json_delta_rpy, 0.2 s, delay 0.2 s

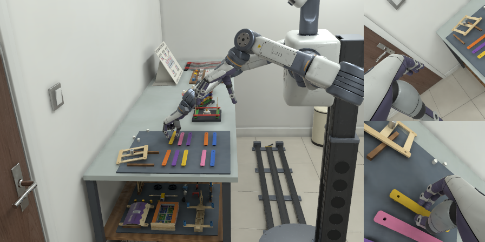R 647 -49 28, 0 0 -100, 100 6 0, 15, tips 15 31 125, 24 61 126, 6 61 126, -10 40 63, -21 39 57. L 374 388 368, 0 0 -100, -100 0 0, 96, tips 15 12 123, 21 -106 124, 4 -106 125, -13 -107 122, -28 -104 102. Base. Camera 236 1556 761, 20 -91 -37, -98 -20 -6

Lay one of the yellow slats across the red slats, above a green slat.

{"right": {"position": {"x": -14.2, "y": -28.6, "z": 26.7}, "rotation": {"roll": 0.0, "pitch": -0.1, "yaw": 0.5}, "grip": 0.00}}
